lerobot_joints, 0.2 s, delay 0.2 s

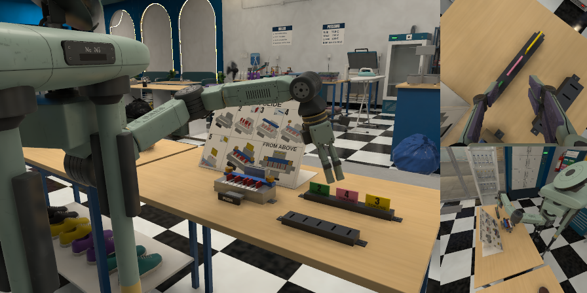R joints 21 108 83 88 83 82 -35, 456 -574 108, 7 -30 -95, -97 -24 0, 57. Torso joints 574. Base. Camera -450 -497 415, 94 24 -26, 25 -97 -3
{"j1.pos": 20.9, "j2.pos": 107.5, "j3.pos": 83.0, "j4.pos": 87.7, "j5.pos": 82.8, "j6.pos": 82.3, "j7.pos": -34.7, "grip.pos": 47, "t1.pos": 573.8, "forward.pos": 0.0, "left.pos": 0.0, "turn_left.pos": 0.0}

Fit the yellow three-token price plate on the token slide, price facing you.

{"j1.pos": 29.6, "j2.pos": 110.0, "j3.pos": 88.5, "j4.pos": 82.6, "j5.pos": 89.8, "j6.pos": 80.1, "j7.pos": -55.1, "grip.pos": 51, "t1.pos": 573.8, "forward.pos": -0.2, "left.pos": 0.1, "turn_left.pos": 0.0}
